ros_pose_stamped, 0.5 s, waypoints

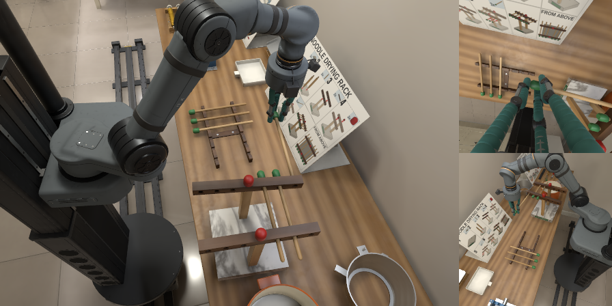R 567 134 231, 0 1 -100, 89 -46 -1, 23. Base. Camera 358 -462 900, 7 57 -82, 100 -8 3
pose: {position: {x: 0.5668, y: 0.1339, z: 0.2314}, orientation: {x: -0.855, y: -0.518, z: -0.001, w: 0.007}}
gripper: {position: 0.0228}
base: {forward: 0.0000, left: 0.0000, turn_left: 0.000}

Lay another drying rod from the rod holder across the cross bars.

pose: {position: {x: 0.5719, y: 0.0577, z: 0.2306}, orientation: {x: -0.855, y: -0.518, z: -0.001, w: 0.002}}
gripper: {position: 0.0000}
base: {forward: 0.0000, left: 0.0001, turn_left: 0.000}
